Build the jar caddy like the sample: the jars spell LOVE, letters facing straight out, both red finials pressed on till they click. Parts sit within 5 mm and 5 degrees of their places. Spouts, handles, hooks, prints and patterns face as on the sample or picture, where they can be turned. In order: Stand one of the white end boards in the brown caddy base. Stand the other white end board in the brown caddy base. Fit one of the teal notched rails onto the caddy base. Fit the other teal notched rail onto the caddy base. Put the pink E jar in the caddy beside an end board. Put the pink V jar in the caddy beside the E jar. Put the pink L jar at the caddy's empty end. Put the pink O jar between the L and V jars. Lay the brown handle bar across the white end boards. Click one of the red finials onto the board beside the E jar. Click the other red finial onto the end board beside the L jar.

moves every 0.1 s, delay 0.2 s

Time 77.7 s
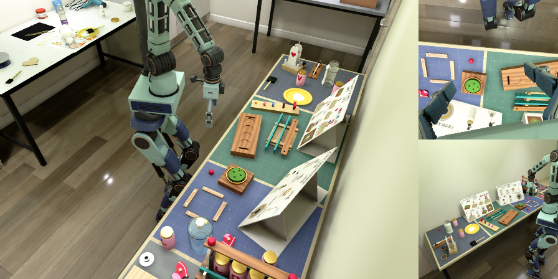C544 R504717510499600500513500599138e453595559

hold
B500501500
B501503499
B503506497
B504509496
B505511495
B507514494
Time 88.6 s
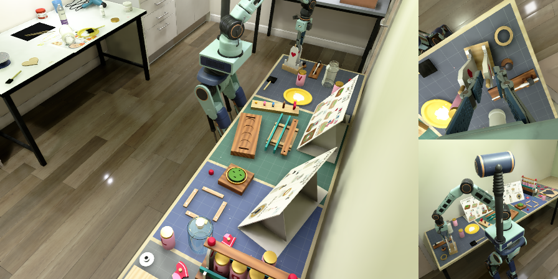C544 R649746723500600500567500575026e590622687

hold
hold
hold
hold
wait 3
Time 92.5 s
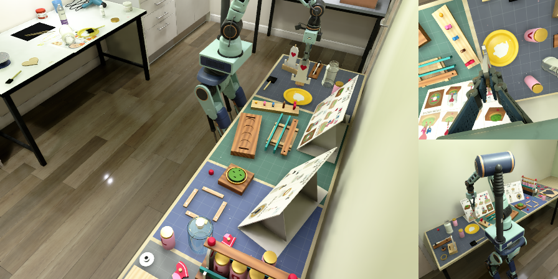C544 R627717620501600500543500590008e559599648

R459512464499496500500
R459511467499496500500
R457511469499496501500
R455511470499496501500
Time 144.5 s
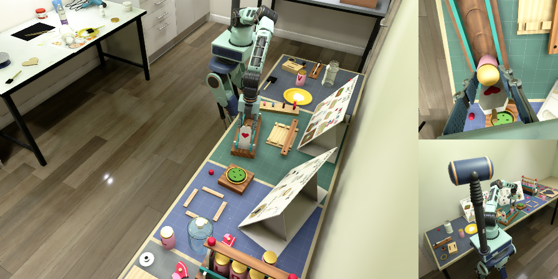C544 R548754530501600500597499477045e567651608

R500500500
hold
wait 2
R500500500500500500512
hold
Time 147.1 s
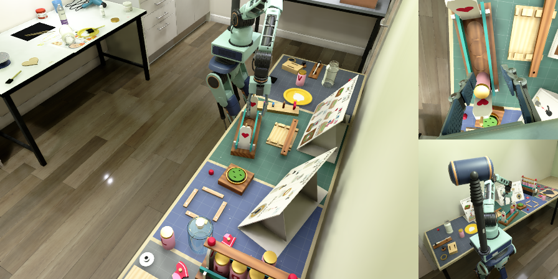C544 R563739551500600500600500493058e578625628

R531488542501491500500
R530490542501491500500e508479534
R530494543501491500500
R531499544501490500500
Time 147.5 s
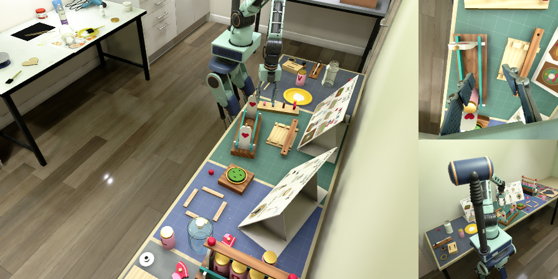C544 R576734570501600500600499507066e581614644

R531504543501490500500
R530506542501491500500
R531507543501491500500
R531507544501490500500
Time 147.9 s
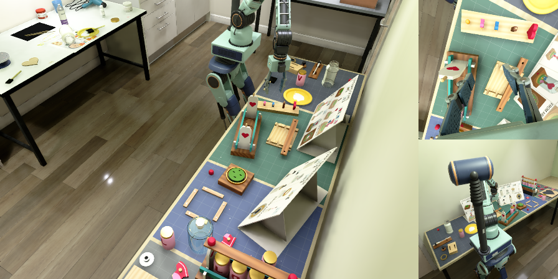C544 R590734589500600500598500522066e582607657

R531507543501491500500
R530507543500491500500
R530507543500490500500
R531507545501490500500
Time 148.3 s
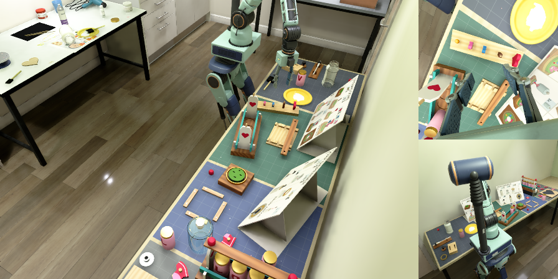C544 R603737607500600500593500536066e583604666

R532507544501491500500
R531508544501491500500
R530508544501490500500
R531507544500490499500
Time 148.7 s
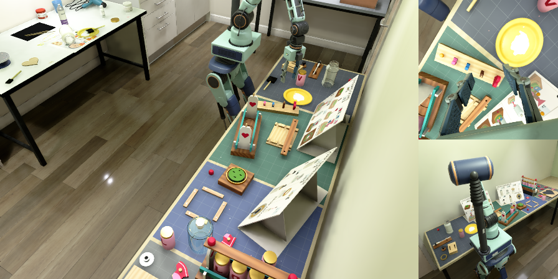C544 R616740626499600500587501549066e586603674

R530507543500491499500
R530507544501491500500
R532507544501490500500
R531507543501490499500e515506518
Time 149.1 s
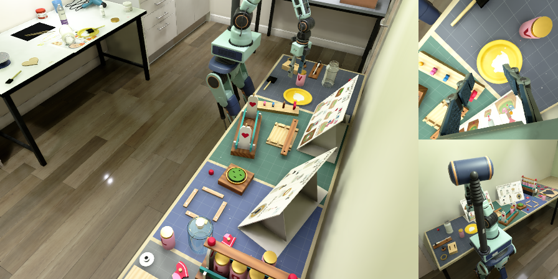C544 R630743646499600500579501561066e590604681

R531507544500490499500e515507519
R529507542500491500500e514508517
R525506536501492500500e512508514
R519505528501494499500
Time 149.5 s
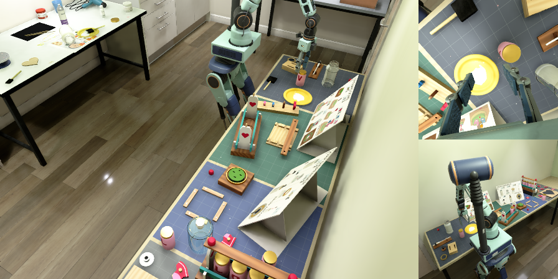C544 R643747664499600500569501572066e597608689

R511502516
hold
R500500500
hold
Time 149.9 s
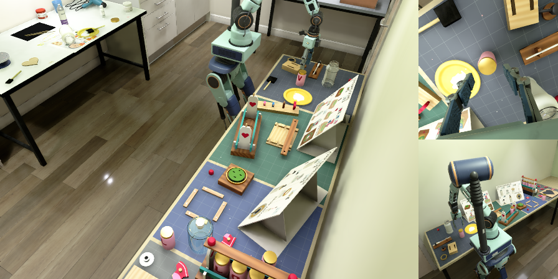C544 R650748674499600500564501577066e599609693

R500502500500499500500
R497510500
R495519499
R496523499
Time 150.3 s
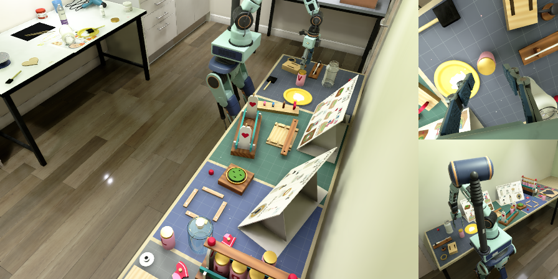C544 R650749674499600500563500577066e600610692

R499522500
R500518501
R500514500
hold
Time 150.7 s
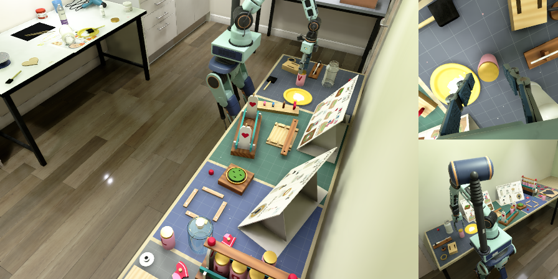C544 R648758674499600500564500577066e607615691

R500502500
R500500500
hold
R500500500500500500460
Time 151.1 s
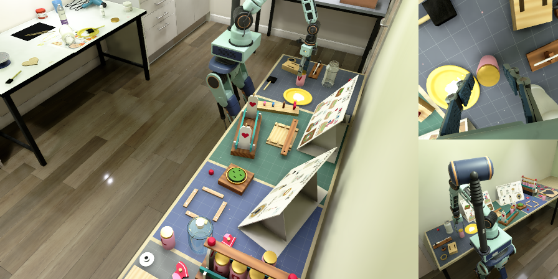C544 R648761674499600500564500577066e608616690

R500500500500500500460
R500500500500500500460
R500500500500500500460
R500500500500500500460
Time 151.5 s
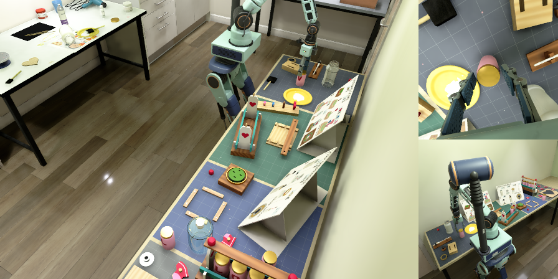C544 R648761674499600500564500577048e608616690

R500501500500500500490
R500501500500500500490
R500501500500500500490
hold
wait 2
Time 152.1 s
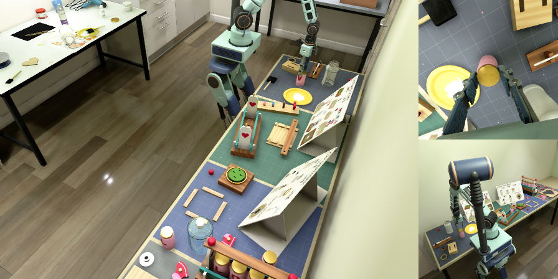C544 R648761674500600500564500577046e608615690

hold
R499492497
R497481492500502500500
R492472481500504500500
R487469471500506500500
R483469463500508500500
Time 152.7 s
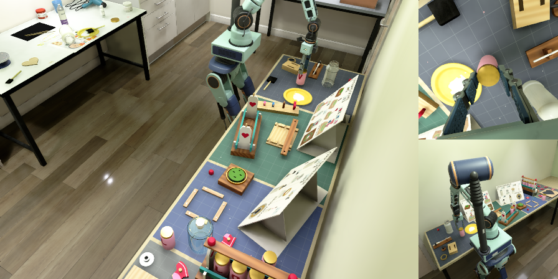C544 R647754670500600500566500575046e602611689

R481471460500508500500
R480477457500509500500
R478485455500510501500
R476490453499510501500
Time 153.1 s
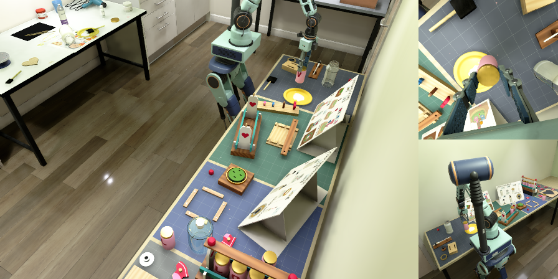C544 R639742653500600501575499567046e591605683

R475492453499510500500
R474492454499510500500
R474493455500510500500
R473493455500511500500
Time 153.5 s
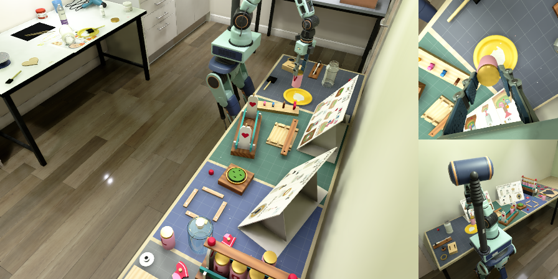C544 R628738633500600501584499554046e587604677

R472493455499511501500
R471493457499510501500
R471493457499510500500
R470493457499510500500
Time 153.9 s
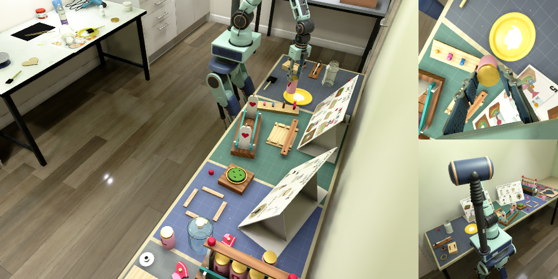C544 R616735614500600501592500540046e585605669

R468493457499510500500e501506483
R468493459499510500500
R468493460499511501500
R467492459500511501500
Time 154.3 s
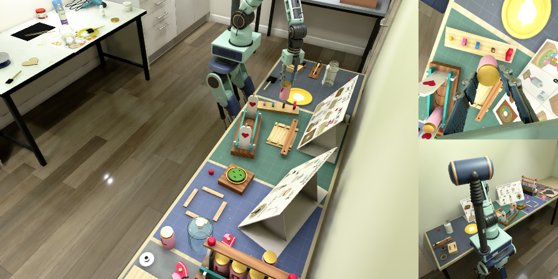C544 R602732595501600500597499526046e585607661

R466493460500510500500
R465493461499510500500
R464492461499510500500
R465492462499510500500
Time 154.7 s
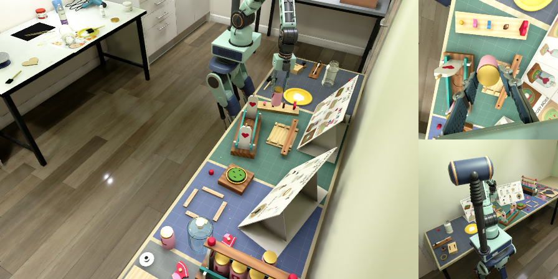C544 R587729578500600501600500509046e583611651

R464493463499510500500
R462493463499511501500
R462493465499510501500
R462493465499510500500
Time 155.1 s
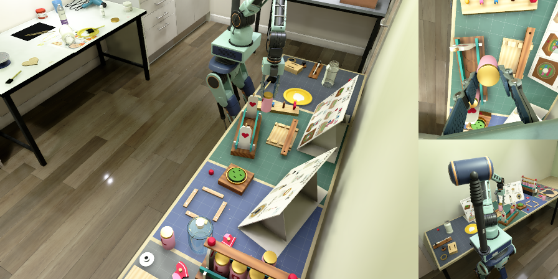C544 R571726561500600500600500494046e580617639

R463494466499510500500
R468494471499508500500
R475495478499506500500
R487497489
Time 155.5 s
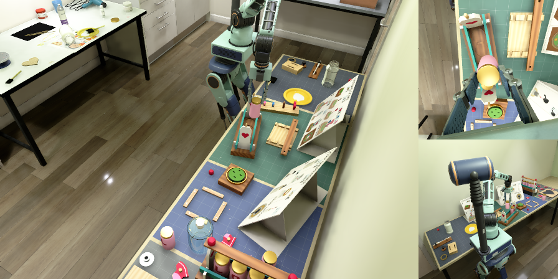C544 R555723547500600500598500479046e573624628

hold
hold
hold
R499511500501501500500
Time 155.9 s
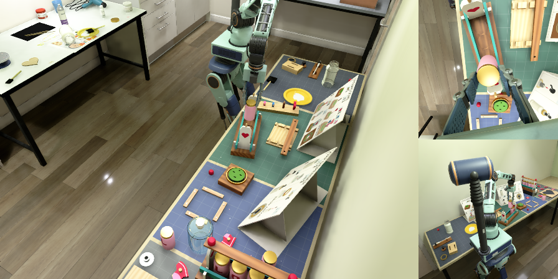C544 R552722544500600499597500477046e572626626

R498523501
R499533501e505512491
R499537501
R500543500
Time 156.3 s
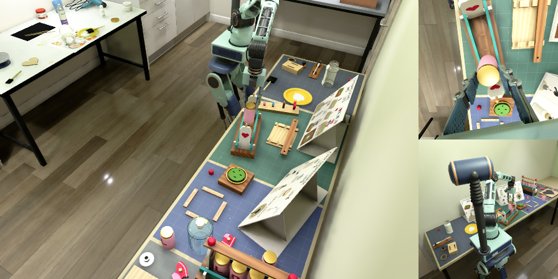C544 R551731544500600500597500476046e573629623

R500545500
R500537501
R500526501
R500517500
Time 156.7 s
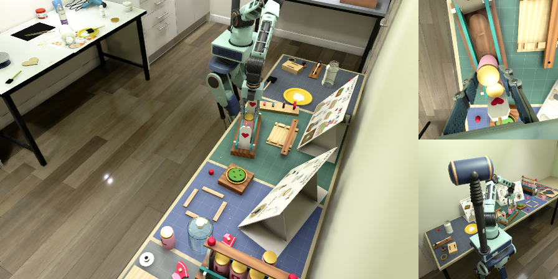C544 R551749545500600501597500476046e573637618

R500512500
hold
hold
R500502500
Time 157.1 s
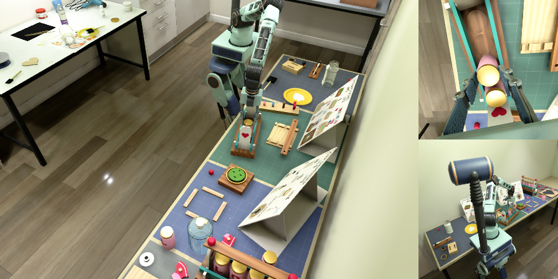C544 R551754544500600500597500476046e573639616

hold
R500500500
hold
hold
hold
R500500500500500500512
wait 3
